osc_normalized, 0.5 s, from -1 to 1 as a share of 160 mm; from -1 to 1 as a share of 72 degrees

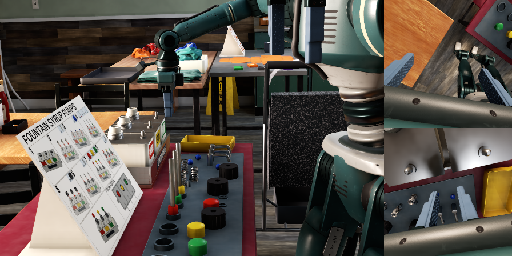R 304 -557 150, 1 -1 -100, -34 -94 1, 31. L 321 340 409, 0 0 -100, 0 -100 0, 110. Base. Camera 679 1116 499, -25 -94 -23, -96 26 -3

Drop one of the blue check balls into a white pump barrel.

[-0.228, 0.379, -0.434, 0.000, 0.000, 0.000, 0.44, 0.000, 0.000, 0.000, 0.000, 0.000, 0.000, -1.00, 0.000, 0.000, 0.000]
